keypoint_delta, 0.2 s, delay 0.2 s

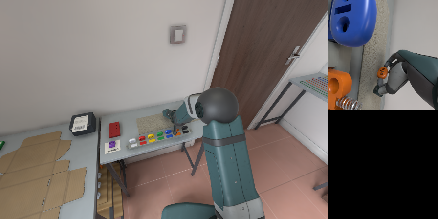R 55 670 634, 37 73 57, -82 -2 57, 25, tips 16 19 107, 17 74 107, 6 44 67. Base. Head 7 44. Camera 683, 0 69 72, 100 0 0

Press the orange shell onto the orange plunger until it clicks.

R500498502503503492496503499t500497500i499505500m500500506
